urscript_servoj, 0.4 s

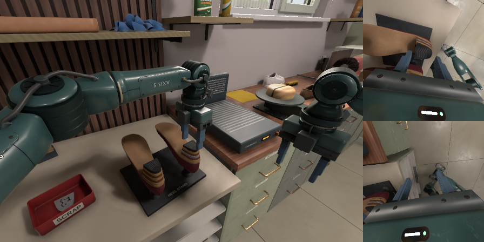R joints 91 62 -76 110 96 -104 -79, 416 -286 1011, -1 1 -100, -79 -61 0, 65. L joints 103 -2 -100 54 -73 90 3, 541 -33 1002, -1 0 -100, -78 -62 0, 58. Torso joints 363. Base. Head 0 30. Camera 120 0 1316, 87 0 -50, 0 -100 0
servoj([1.5883, 1.0823, -1.3271, 1.9253, 1.6813, -1.8122, -1.3709]) # right
rq_move(104) # right
servoj([1.8016, -0.0324, -1.7426, 0.9361, -1.2748, 1.5730, 0.0486]) # left
rq_move(120) # left
set_torso([0.363])
set_base([0.000, 0.000, 0.0000])
set_head([0.0009, 0.5243])

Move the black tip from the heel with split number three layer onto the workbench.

servoj([1.7975, -0.0447, -1.7436, 0.9166, -1.2788, 1.5703, 0.0413]) # left
rq_move(127) # left
